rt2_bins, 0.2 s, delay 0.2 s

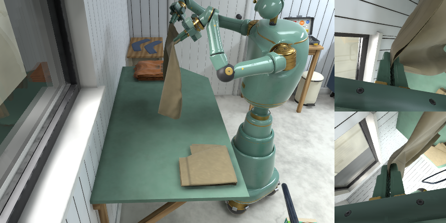R 590 -183 561, 42 78 -46, -55 -19 -82, 4. L 584 136 558, 79 -5 -61, -61 -1 -79, 3. Base. Camera 680 1527 1039, -3 -83 -55, -100 3 0

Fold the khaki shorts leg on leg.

0 128 128 128 128 128 128 241 128 132 129 128 128 128 255 128 128 128
